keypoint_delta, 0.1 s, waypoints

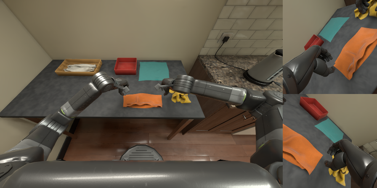R 149 481 385, 0 100 6, -11 -6 99, 26, tips 15 26 124, 21 67 125, 4 68 125, -13 68 121, -27 69 109. L -112 488 388, 0 100 4, -39 4 -92, 26, tips 15 -27 124, 21 -67 125, 4 -67 125, -13 -68 122, -27 -69 110. Base. Head 0 53. Camera 593, 0 80 60, 100 0 0

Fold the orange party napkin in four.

R471548509500501499499501499t500500500i500500500m500500500r500500500l500500500 L514544516509499487493502492t500500500i500500500m500500500r500500500l500500500 B501500500
